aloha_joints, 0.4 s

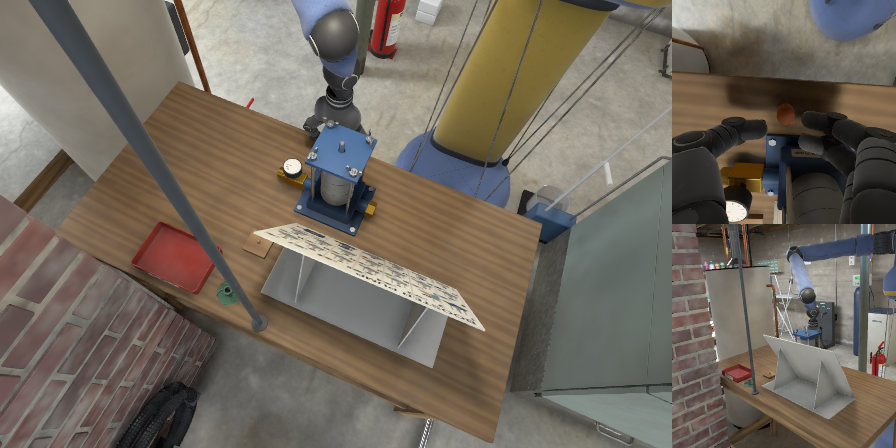R joints 90 59 -128 114 -55 -15 51, 571 -410 53, 0 0 -100, 1 100 0, 38, tips 0 -31 158, 15 29 160, -15 30 160. Torso joints 876. Base. Camera 1148 -216 900, -40 -11 -91, -39 92 6
[1.570, 1.037, -2.227, 1.991, -0.959, -0.259, 0.883, 0.25, 0.000, -0.031, 0.158, 0.015, 0.029, 0.160, -0.015, 0.030, 0.160, 0.876, 0.000, 0.000, 0.000]

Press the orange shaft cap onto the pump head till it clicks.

[1.429, 1.032, -2.123, 1.933, -0.952, -0.298, 0.844, 0.25, 0.000, -0.031, 0.158, 0.015, 0.029, 0.160, -0.015, 0.030, 0.160, 0.876, 0.000, 0.000, 0.000]
